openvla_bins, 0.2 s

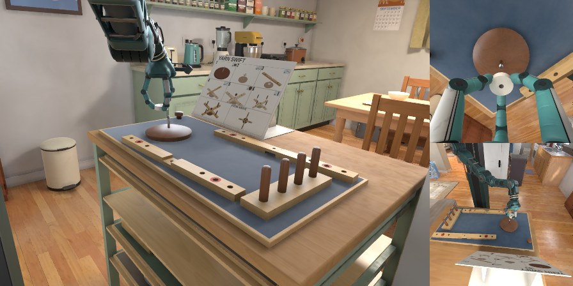R -180 -128 978, -4 94 33, -48 28 -83, 36, tips 0 -26 152, 23 13 152, -23 13 152. Base. Camera 332, 4 -94 -34

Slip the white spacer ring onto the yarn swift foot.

127 130 129 128 128 128 37 128 128 128 128 128 128 128 128 128 128 128 128
